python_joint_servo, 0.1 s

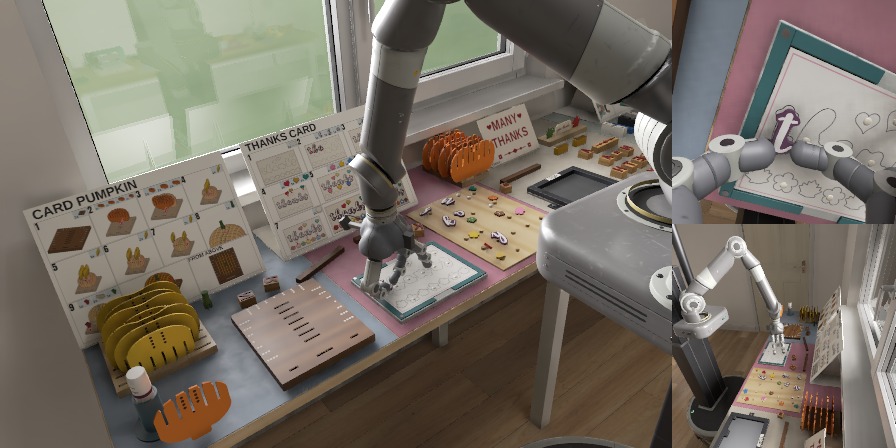R joints -48 47 -20 117 25 24 65, 464 218 27, 2 -6 -100, 40 -92 6, 12, tips 0 -20 158, 30 109 169, 0 15 160, -30 105 170. Torso joints 782. Base. Camera -277 681 701, 78 -37 -51, -48 -87 -10
arm.servo_j([-0.831, 0.820, -0.341, 2.042, 0.434, 0.427, 1.133])
arm.gripper.move(0.012)
arm.move_thumb(0.000, -0.020, 0.158)
arm.move_index(0.030, 0.109, 0.169)
arm.move_middle(0.000, 0.015, 0.160)
arm.move_ring(-0.030, 0.105, 0.170)
torso.move(0.782)
base.move(0.000, 0.000, 0.000)

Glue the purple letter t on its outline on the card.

arm.servo_j([-0.824, 0.835, -0.334, 2.038, 0.448, 0.416, 1.140])
arm.gripper.move(0.000)
arm.move_thumb(0.000, -0.016, 0.156)
arm.move_index(0.030, 0.110, 0.168)
arm.move_middle(0.000, 0.012, 0.159)
arm.move_ring(-0.030, 0.108, 0.170)
